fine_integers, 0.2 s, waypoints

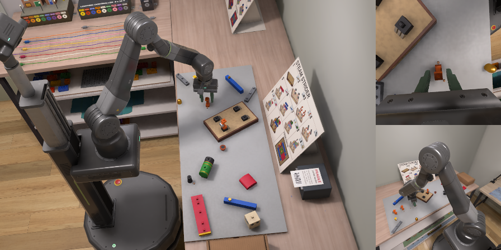R 510 220 56, -1 0 -100, -98 20 0, 37. Base. Camera 524 -1143 1548, -6 63 -77, 99 -5 -12
50959,22007,5574,19817,-24314,-34,3746,0,0,0

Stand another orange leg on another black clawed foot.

50948,22015,3675,19821,-24322,-28,3746,0,-5,-3
